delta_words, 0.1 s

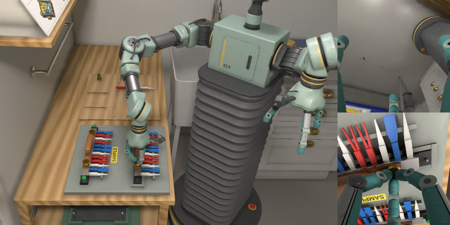R -57 935 1011, 0 100 0, -63 0 -78, 7, tips 0 -11 146, 10 6 147, -10 6 147. L 391 558 754, 0 100 0, -81 0 59, 142, tips 0 82 147, 71 -41 147, -71 -41 147. Base. Camera 1818, 4 57 82, 100 -7 0

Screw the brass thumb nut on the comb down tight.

R down 3 cw 27 open 1t500500500i500500500m500500500 L right 0 tipaway 0
